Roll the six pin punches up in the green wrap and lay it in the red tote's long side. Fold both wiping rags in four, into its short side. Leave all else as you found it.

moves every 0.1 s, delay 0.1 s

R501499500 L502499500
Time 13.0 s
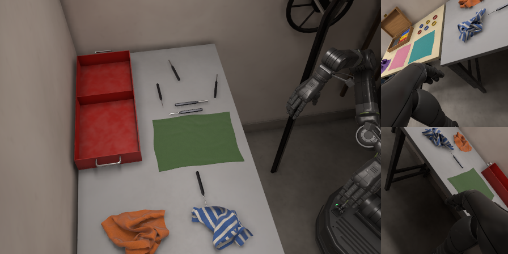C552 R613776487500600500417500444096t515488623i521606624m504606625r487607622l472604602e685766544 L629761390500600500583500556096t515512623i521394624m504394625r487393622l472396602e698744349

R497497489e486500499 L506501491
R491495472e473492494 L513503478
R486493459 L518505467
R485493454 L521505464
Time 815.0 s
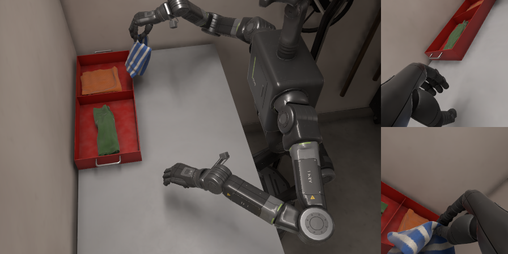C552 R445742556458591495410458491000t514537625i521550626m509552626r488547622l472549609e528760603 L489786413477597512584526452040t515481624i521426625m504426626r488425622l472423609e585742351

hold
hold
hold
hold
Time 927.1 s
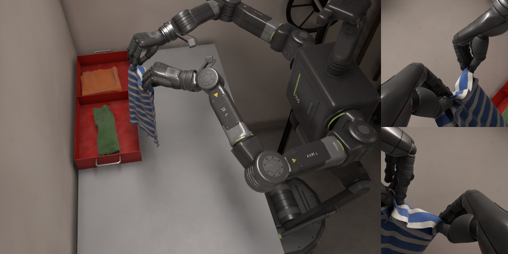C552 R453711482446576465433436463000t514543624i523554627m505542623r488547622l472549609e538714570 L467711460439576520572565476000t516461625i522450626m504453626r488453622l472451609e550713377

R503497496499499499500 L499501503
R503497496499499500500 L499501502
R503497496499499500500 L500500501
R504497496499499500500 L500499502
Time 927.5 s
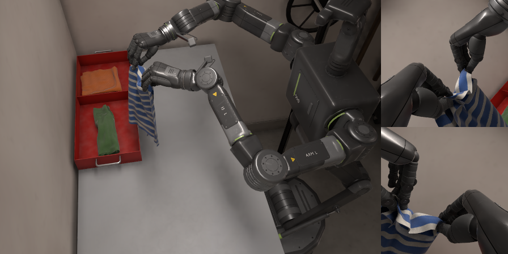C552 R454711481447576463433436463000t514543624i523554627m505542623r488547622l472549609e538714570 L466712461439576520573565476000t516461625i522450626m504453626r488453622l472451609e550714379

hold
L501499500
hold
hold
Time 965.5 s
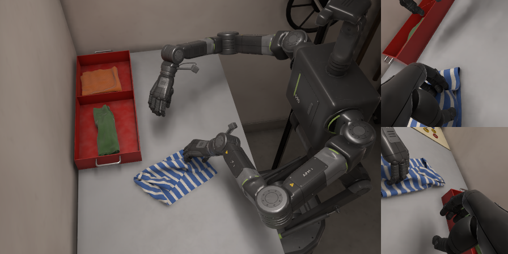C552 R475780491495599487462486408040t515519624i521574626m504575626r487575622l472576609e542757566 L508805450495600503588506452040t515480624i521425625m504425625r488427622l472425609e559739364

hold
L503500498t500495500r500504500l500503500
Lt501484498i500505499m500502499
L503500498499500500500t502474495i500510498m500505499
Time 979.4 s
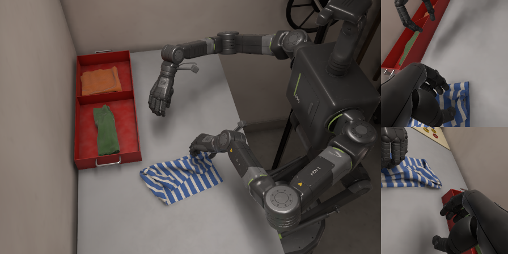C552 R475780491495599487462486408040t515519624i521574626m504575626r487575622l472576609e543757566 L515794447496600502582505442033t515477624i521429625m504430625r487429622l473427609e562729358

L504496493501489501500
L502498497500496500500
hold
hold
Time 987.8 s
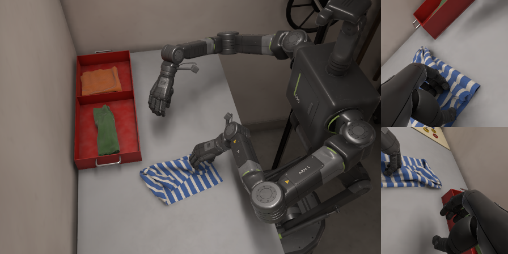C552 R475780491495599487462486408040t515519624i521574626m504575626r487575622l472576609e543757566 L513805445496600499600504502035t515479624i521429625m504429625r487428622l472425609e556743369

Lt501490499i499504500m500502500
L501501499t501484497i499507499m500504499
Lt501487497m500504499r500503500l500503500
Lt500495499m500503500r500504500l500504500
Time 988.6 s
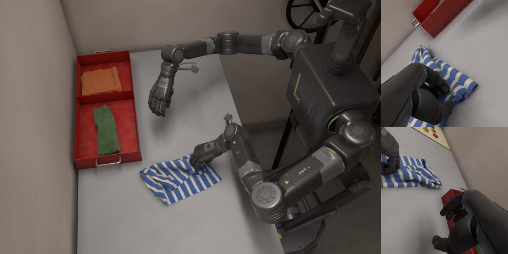C552 R475780491495599487462486408040t515519624i521574626m504575626r487575622l472576609e542757566 L513806445496600499600504502013t516463622i520437624m504435624r487436622l472434609e556744369

Li500517494m500510497r500503500l500503500
L500499500501500501500t503477488m500508498r500504500l500503500
L500499500i499517493r500503500l500503500e499497500
Lt503477487i498519493m501509497r500504500l500504500
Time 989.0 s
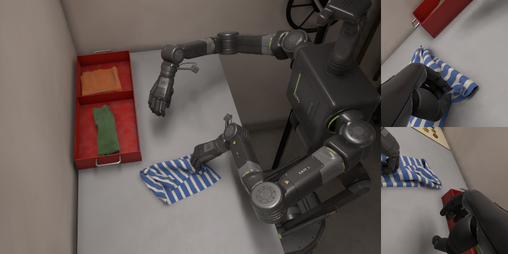C552 R475780491495599487462486408040t515519624i521574626m504575626r487575622l472576609e542757566 L512806446495600500600505502000t517454619i522440624m504441624r487440622l473438609e556743369

L499499499t503477487
L499499499500500501500i498520492m501510496r500503500l500503500
Lt503475486i500521492r500502500l500502500
L500500499t504475486m500510496r500502500l500502500
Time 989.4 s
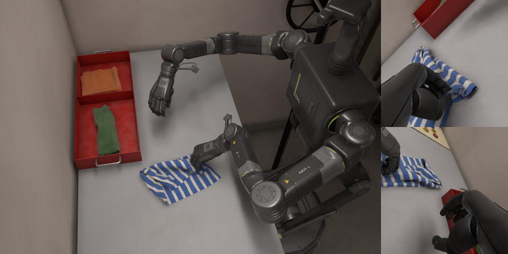C552 R475780492495599487462486408040t515519624i521574626m504575626r487575622l472576609e542757566 L511806445495600500600505502000t516454619i519440625m504442624r487444622l472442609e556743369

Li499522491
Lt502474485m500511496r500502500l500502500
L500500500500500501500i496522491r500502500
Li504524490
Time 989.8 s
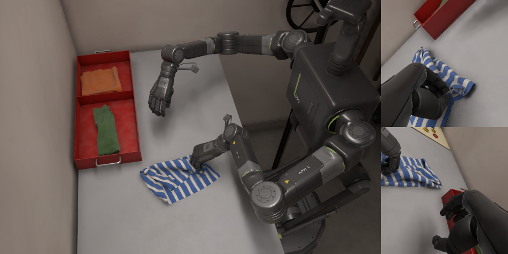C552 R475780491495599487462486408040t515519624i521574626m504575626r487575622l472576609e542757566 L511806445494600500600506502000t515453620i515440625m503444624r487446622l472444609e556743370

Lt505474485m501510496l500501500
Lr500501500
Lt505473484l500501500
Li503525490
hold
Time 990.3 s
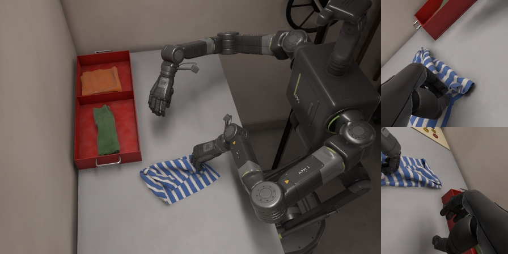C552 R475780491495599487462486408040t515519624i521574626m504575626r487575622l472576609e542757566 L511806445494600500600506502000t516453620i518439626m503444625r487448622l472446609e556743370

Lm501510495l500501500
Lt502473484m501510495r500501500
hold
Li495525489
Ll500501500
L501498499
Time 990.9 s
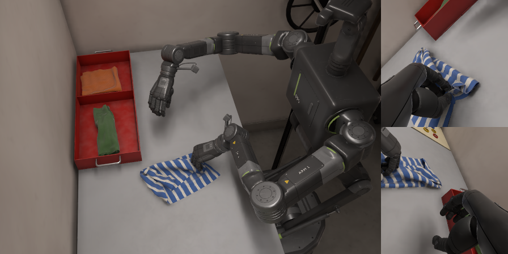C552 R475780491495599487462486408040t515519624i521574626m504575626r487575622l472576609e542757566 L511806446493600500600507502000t519452620i523440626m503447624r487450622l472447609e556743370

L502495499t502473484
L502491499
L502489499i497526488
L502489499t502473483i497527488r500501500
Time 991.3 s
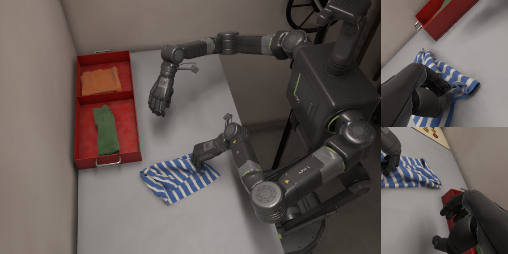C552 R474780491495599487462486408040t515519624i521574626m504575626r487575622l472576609e542757566 L511803445494600500600506502000t518451620i522439626m503447624r487449622l472448609e556742369

L502490499500500501500
L502490499
L502489499m502509496
L502491499
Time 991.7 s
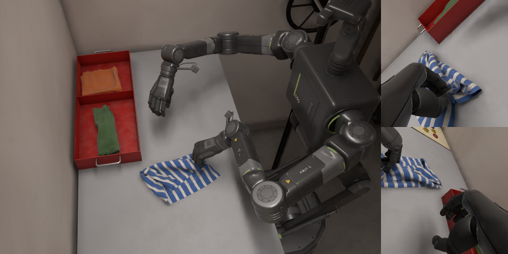C552 R475780491495599487462486408040t515519624i521574626m504575626r487575622l472576609e542757566 L512799445493600500600507502000t517451620i520439626m503447624r487450622l472448609e556740368

hold
hold
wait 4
L500503501
L500506502
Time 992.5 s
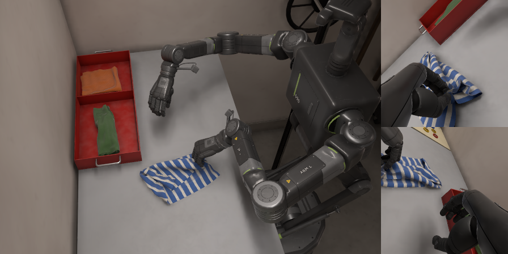C552 R475780491495599487462486408040t515519624i521574626m504575626r487575622l472576609e542757566 L512798445493600500600507502000t518451620i520439626m505447624r487450622l472448609e556740368

L499509502500500499500
L499509502
L500509502500500499500e498502505
L500508502
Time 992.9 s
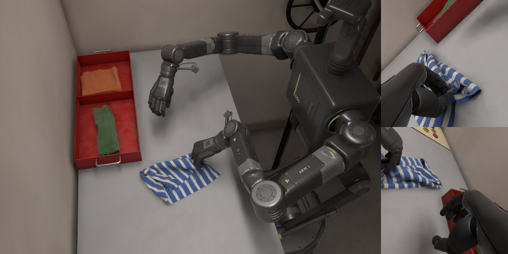C552 R474780491495599487462486408040t515519624i521574626m504575626r487575622l472576609e543757566 L511802446494600500600506502000t518451620i520439626m505447624r487450622l472448609e555742370

L500505501
L501502500
hold
hold
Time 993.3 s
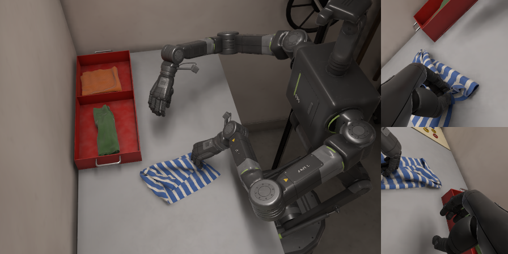C552 R475780491495599487462486408040t515519624i521574626m504575626r487575622l472576609e543756566 L511804447494600500600506502000t518451620i520439626m505447624r487450622l472448609e555742371

hold
L502499499r500499500
L503499499t501484491i500519492m500503497r500494501l499495500
L504499499t498507501i501503497m499491500r500489500l499490501
L504499500t497524504i501491499m500486501r500480500l500482500
L504499500t497528504i500489499m500484501r500483500
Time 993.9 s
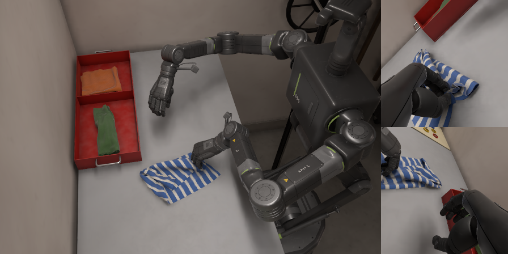C552 R475780491495599487462486408040t515519624i521574626m504575626r487575622l472576609e543756566 L512804447494600500600506502000t518454620i521439625m504442624r487443622l471441610e555742371

L504499500t498524503i500488501m500488501
L504499499t499509501i500495500m500494500r500496500l501494499
L504499499t500501500i500499500m500499500
L504498499i500501500
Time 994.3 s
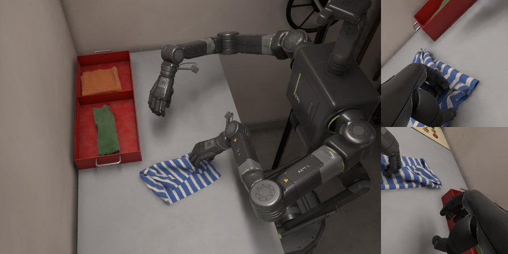C552 R475780491495599487462486408040t515519624i521574626m504575626r487575622l472576609e543756566 L513804447494600500600506502037t515480624i521428625m504428625r487428622l472428609e556743370

L504498500l500499500
L503499500
hold
hold
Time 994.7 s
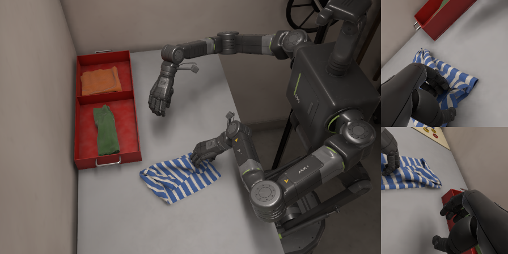C552 R475780491495599487462486408040t515519624i521574626m504575626r487575622l472576609e543756566 L514804447494600500600506502034t515478624i521429625m504429625r487428622l472426609e556743370

hold
L502491499
L503484499
L502479499
L502480499
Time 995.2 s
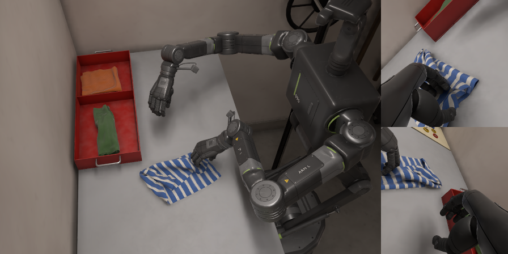C552 R474780491495599487462486408040t515519624i521574626m504575626r487575622l472576609e543756566 L514800447494600500600506502034t515478624i521429625m504429625r487428622l472426609e555740370

L500480497500501500500e499486496
L498481493500503500500
L495483490500508500500
L493485488500514500500
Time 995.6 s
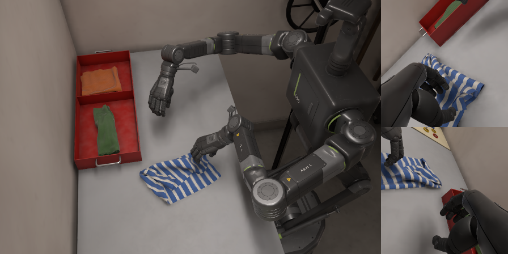C552 R475780492495599487462486408040t515519624i521574626m504575626r487575622l472576609e542757566 L513793445494600500600506499034t515478624i521429625m504429625r487428622l472426609e556735366

L490487485500518500500
L488488483500519500500
L488489482500519500500
L487488481500518500500e516483480
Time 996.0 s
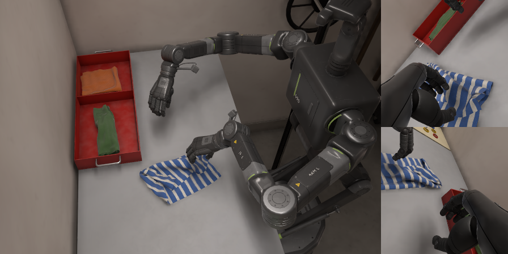C552 R475780491495599487462486408040t515519624i521574626m504575626r487575622l472576609e542757566 L509788440495600501597505475034t515478624i521429625m504429625r487428622l472426609e562730357

L488488481500518500500
L487488481500519500500
L488491481501519500500
L487492480501518500500
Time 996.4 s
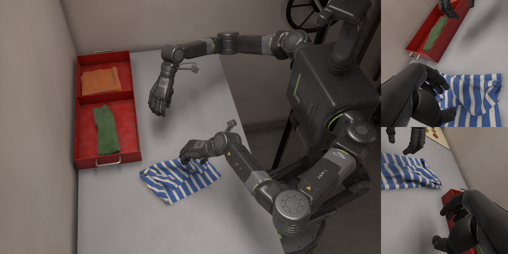C552 R475780491495599487462486408040t515519624i521574626m504575626r487575622l472576609e542757566 L503784433496600502587505450034t515478624i521429625m504429625r487428622l472426609e567724352

L487495478500518500500
L486497477500519500500
L485500476500519501500
L486502475500519501500
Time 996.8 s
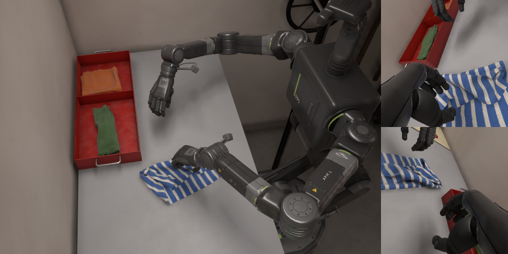C552 R475780491495599487462486408040t515519624i521574626m504575626r487575622l472576609e542757566 L497782424497600504571505430034t515478624i521429625m504429625r487428622l472426609e570724350

L486504475500519500500
L486504474500519500500
L486504476500519500500
L486504475499519501500
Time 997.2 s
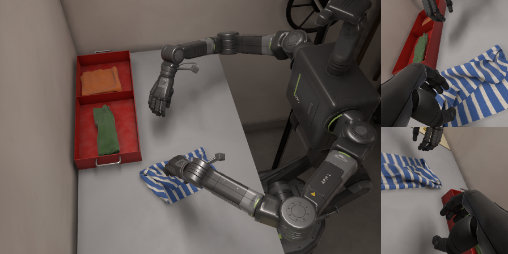C552 R475780491495599487462486408040t515519624i521574626m504575626r487575622l472576609e543757566 L491784414498600505551505414034t515478624i521429625m504429625r487428622l472426609e568731352

L486504475499519501500e484507516
L487504477500517500500
L491502485500512500500
hold
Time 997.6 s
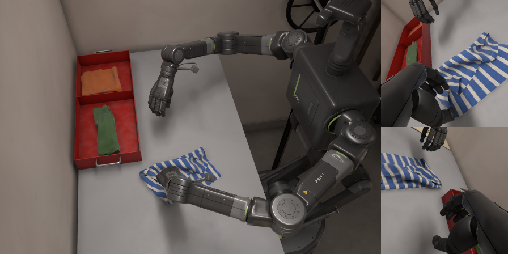C552 R475780491495599487462486408040t515519624i521574626m504575626r487575622l472576609e543757566 L484786405499600505528506404034t515478624i521429625m504429625r487428622l472426609e562734358

L501499499
hold
hold
Re499495502
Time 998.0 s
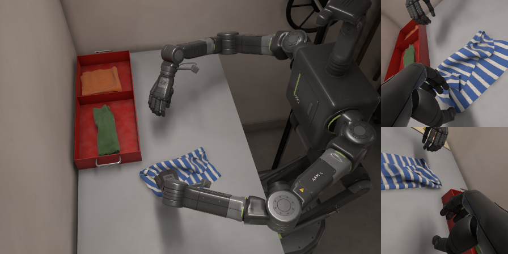C552 R475780491495599487462486408040t515519624i521574626m504575626r487575622l472576609e543757566 L484786404499600505526505404034t515478624i521429625m504429625r487428622l472426609e562734358

Re498486506
Re497478510
Re497476510
Re497478508
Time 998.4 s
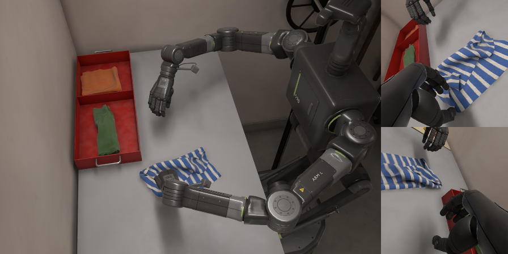C552 R475780491495599487462486408040t515519624i521574626m504575626r487575622l472576609e542749570 L484786404499600505526505404034t515478624i521429625m504429625r487428622l472426609e562734358

Re497477507
Re497476506
Re498478505
Re497478503
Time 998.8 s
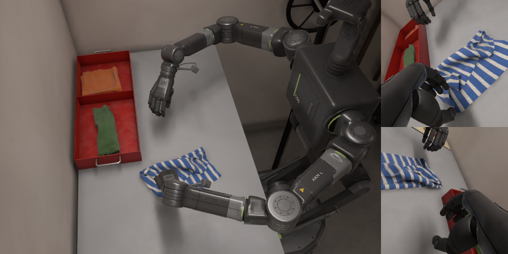C552 R475780491495599487462486408040t515519624i521574626m504575626r487575622l472576609e541740572 L484786404499600505526505404034t515478624i521429625m504429625r487428622l472426609e562733358

Re497478502
Re497478501
hold
Re499494500
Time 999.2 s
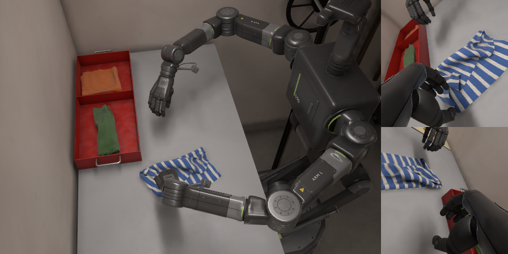C552 R474780491495599487462486408040t515519624i521574626m504575626r487575622l472576609e541732573 L484786404499600505526505404034t515478624i521429625m504429625r487428622l472426609e562733358

hold
hold
hold
hold
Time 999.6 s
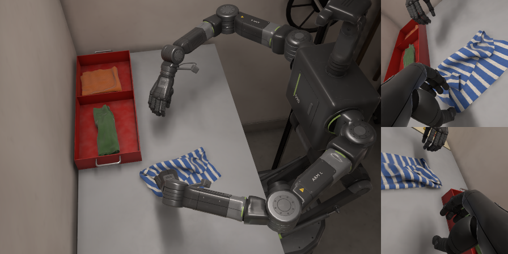C552 R474780491495599487462486409040t515519624i521574626m504575626r487575622l472576609e541732573 L484786404499600505526505404034t515478624i521429625m504429625r487428622l472426609e562734358

R516499485501507499500t500503500i500497500m500496499r500497500l500497500 L501500500r500501500l500502500
R530499471501514499500t501510499i499494499 L500501501t500492499i500504500m500502500
R539498462502518499500t500502500i500497500m500497500r500498500 L500502501t500498500i500502500m500501500
R539498462502518499500t500509498i500495499m500498499r500499500 L500502501500501500500t501491498i500505499m500503499
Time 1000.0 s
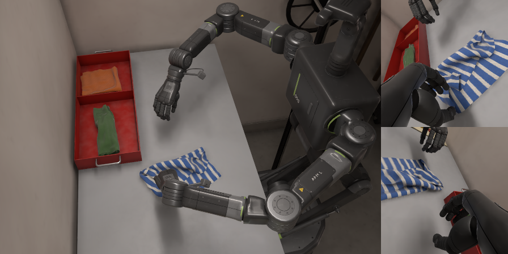C552 R483780482494599490448488415030t516525624i521570625m504571625r487572622l472574609e540729573 L484787404499600505526505404028t515474624i521431625m504430625r487429622l472427609e562734359

R539498462501518499500t499497500i500501500m499500500 L500502502t500503501i500499500m499500500
R538499463501518499500 L499503502m500500501
R536500463501519499500m500501501e480505470 L499503502m500499501
R535503462501518499500t500498501e477505461 L499504503500501501500t500502500
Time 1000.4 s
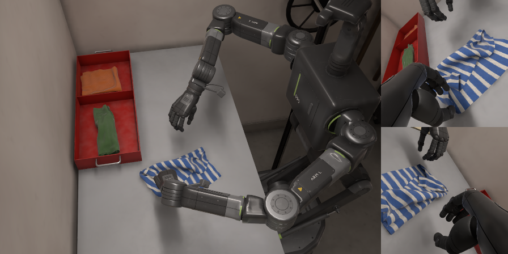C552 R498780467494600493429491430032t515523624i521570625m504571625r487572622l472574609e534729565 L483788405499600505525505403031t515476625i521430625m504430626r487429622l472428609e561735360

R530505464501515499500 L499504503
R527508467501513499500 L499505503500501500500
R522510470501511499500 L499504503
R521512471501510499500 L499505504500501500500
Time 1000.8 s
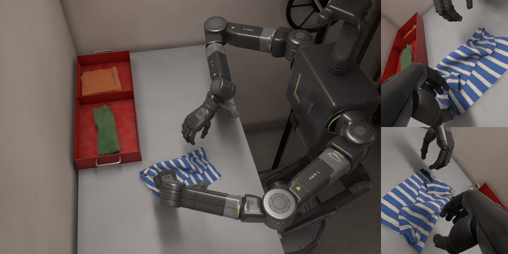C552 R509783453494600495417492445033t515523624i521571625m504571626r487572622l472574609e526733548 L482791406499600505524505403031t515476624i521430625m504430626r487429622l472428609e560736362

R519513472501509498500 L499505505499501500500
R519514472501509498500e492511457 L499506505499501500500
R519514471501509499500e494510456 L499506505499501500500
R518514471501509499500e497512456 L499507504
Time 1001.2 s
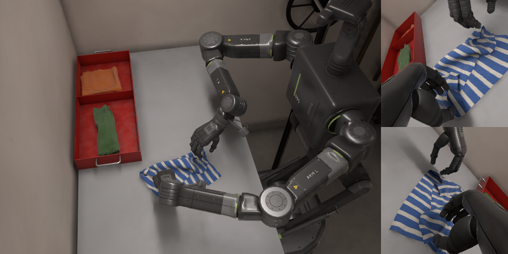C552 R516789441496600498410495457033t515523624i521571625m504571626r487572622l472574609e522738531 L481794408499600504523504403031t515476624i521430625m504430626r487429622l472428609e558737364

R518514471501509499500e500514458 L499506505500501500500
R518514474501508499500e503513460 L499506504500501500500
R512508483500505500500 L499503504
R505502494 L500500502
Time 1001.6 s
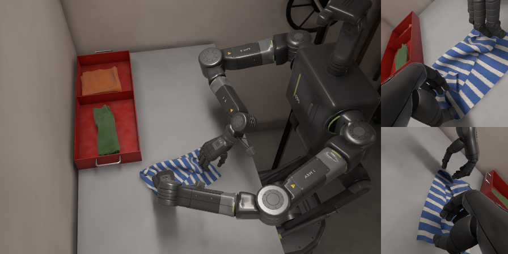C552 R522795431497600499406497466033t515523624i521571625m504571626r487572622l472574609e522743515 L481796409499600504521504402031t515476624i521430625m504430626r487429622l472428609e557738366

L501499502499500500500
L501498501
hold
hold
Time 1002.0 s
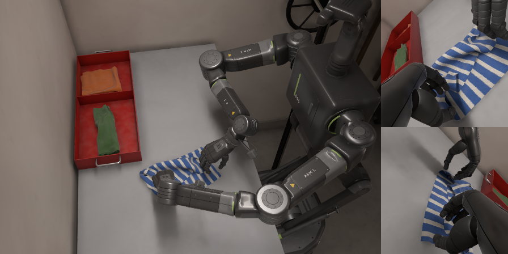C552 R522795431497600499406496466033t515523624i521571625m504571626r487572622l472574609e523743515 L481796409499600503521503402031t515476624i521430625m504430626r487429622l472428609e557738366

hold
R500499501 L500498501
L500498502
hold
hold
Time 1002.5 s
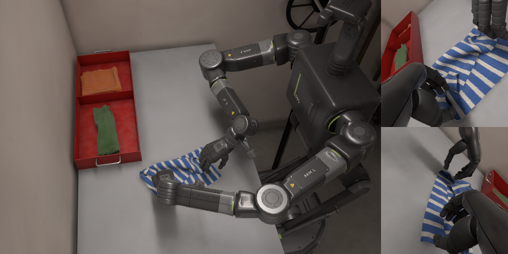C552 R522795431497600499406496466033t515523624i521571625m504571626r487572622l472574609e523743515 L480796410499600503521503402031t515476624i521430625m504430626r487429622l472428609e557738367

hold
R500505499 L500503500
R499510498 L499508499
R499514497 L499511499
R499513498 L499510500
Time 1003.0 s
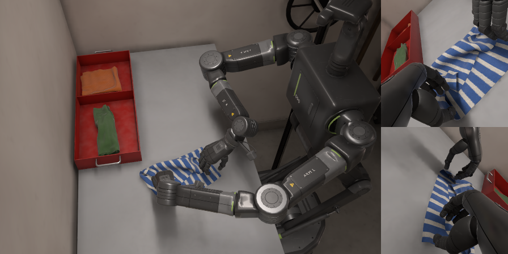C552 R521797430497600499406496466033t515523624i521571625m504571626r487572622l472574609e523745515 L480798409499600503521503402031t515476624i521430625m504430626r487429622l472428609e556740368

R500512499 L499509500
R501509499 L500508501
R501508499 L501508501
R501507500 L501507501
